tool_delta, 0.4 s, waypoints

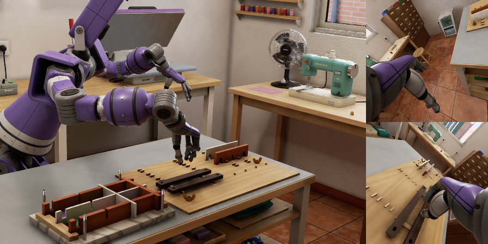R 30 553 1554, 5 100 0, 64 -3 77, 24, tips 15 27 125, 24 66 125, 7 67 126, -10 41 66. L -10 533 2296, 0 100 0, -100 0 7, 96, tips 15 12 123, 21 -106 124, 4 -106 125, -13 -107 122. Base. Camera 654, 1 27 96, 100 -4 0

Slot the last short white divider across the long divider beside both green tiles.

R518560506503500540491t500508498i499497500m500497499r500500500 L500500500500500500500 B500500500
